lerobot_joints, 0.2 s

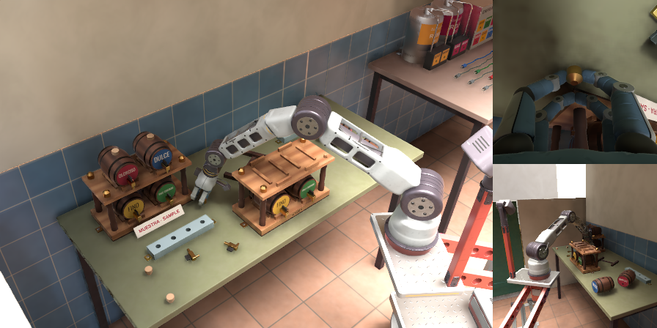R joints 22 56 75 -1 29 -87, 1008 -293 21, 31 -14 -94, 41 91 0, 16, tips 19 -16 145, 18 16 145, -18 5 141, -18 -6 142. Torso joints 366. Base. Camera 925 1134 1329, -5 -78 -63, -100 6 0
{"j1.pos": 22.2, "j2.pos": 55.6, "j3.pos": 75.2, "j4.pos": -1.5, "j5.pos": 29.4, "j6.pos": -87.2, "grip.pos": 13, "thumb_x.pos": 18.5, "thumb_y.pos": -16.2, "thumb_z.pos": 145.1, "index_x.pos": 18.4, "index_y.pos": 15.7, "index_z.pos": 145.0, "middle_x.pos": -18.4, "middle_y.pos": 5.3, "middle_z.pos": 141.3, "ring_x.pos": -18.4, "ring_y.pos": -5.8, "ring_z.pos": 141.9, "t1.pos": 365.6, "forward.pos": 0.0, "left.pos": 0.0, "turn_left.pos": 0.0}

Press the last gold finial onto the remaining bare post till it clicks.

{"j1.pos": 23.1, "j2.pos": 54.0, "j3.pos": 75.9, "j4.pos": -0.9, "j5.pos": 29.8, "j6.pos": -88.4, "grip.pos": 1, "thumb_x.pos": 18.5, "thumb_y.pos": 9.9, "thumb_z.pos": 131.0, "index_x.pos": 18.4, "index_y.pos": -20.0, "index_z.pos": 123.4, "middle_x.pos": -18.4, "middle_y.pos": -12.6, "middle_z.pos": 131.8, "ring_x.pos": -18.4, "ring_y.pos": 15.9, "ring_z.pos": 128.5, "t1.pos": 365.5, "forward.pos": 0.0, "left.pos": 0.0, "turn_left.pos": 0.0}
